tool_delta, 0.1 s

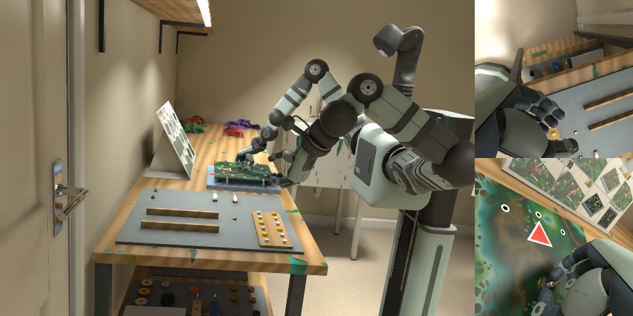R 67 452 1616, 0 100 -1, -80 0 60, 7, tips 14 25 90, 15 51 92, 6 38 52, -8 36 47. L 101 232 873, -61 24 76, -15 -97 19, 25, tips 12 -21 105, 18 -58 106, 4 -58 106, -10 -58 102. Base. Camera 500, 2 24 97, 100 -9 0

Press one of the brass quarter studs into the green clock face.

R500500499500500552493t501507496i502493496m500500500r500500500 L500500500500500500501t500500500i500500500m500500500 B500500500
